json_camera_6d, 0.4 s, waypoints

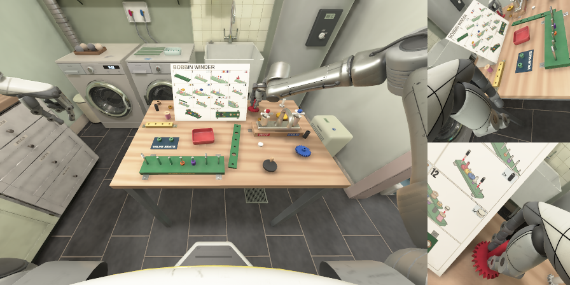R 223 -207 779, 0 66 75, -14 -74 66, 8, tips 16 36 134, 26 59 136, 7 61 135, -11 43 71. L -508 -81 485, 0 66 75, -82 43 -38, 5, tips 16 -36 134, 17 -66 135, 7 -47 80, -11 -44 71. Base. Head 0 48. Camera 511, 0 -67 -75
{"right": {"position": [0.223, -0.207, 0.779], "rotation": [-0.991, 0.101, -0.091, -0.136, -0.740, 0.658], "gripper": 0.008, "thumb": [0.016, 0.036, 0.134], "index": [0.026, 0.059, 0.136], "middle": [0.007, 0.061, 0.135], "ring": [-0.011, 0.043, 0.071]}, "left": {"position": [-0.508, -0.081, 0.485], "rotation": [0.576, 0.609, -0.546, -0.818, 0.433, -0.380], "gripper": 0.005, "thumb": [0.016, -0.036, 0.134], "index": [0.017, -0.066, 0.135], "middle": [0.007, -0.047, 0.080], "ring": [-0.011, -0.044, 0.071]}, "base": [0.000, 0.000, 0.000], "head": [-0.001, 0.838]}

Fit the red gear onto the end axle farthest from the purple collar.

{"right": {"position": [0.217, -0.266, 0.706], "rotation": [-0.894, 0.335, -0.298, -0.449, -0.669, 0.592], "gripper": 0.000, "thumb": [0.018, 0.050, 0.130], "index": [0.025, 0.054, 0.134], "middle": [0.007, 0.054, 0.132], "ring": [-0.011, 0.043, 0.066]}, "left": {"position": [-0.508, -0.081, 0.485], "rotation": [0.576, 0.609, -0.545, -0.818, 0.434, -0.379], "gripper": 0.005, "thumb": [0.016, -0.036, 0.134], "index": [0.017, -0.066, 0.135], "middle": [0.007, -0.047, 0.080], "ring": [-0.011, -0.044, 0.071]}, "base": [0.000, 0.000, 0.001], "head": [-0.002, 0.838]}
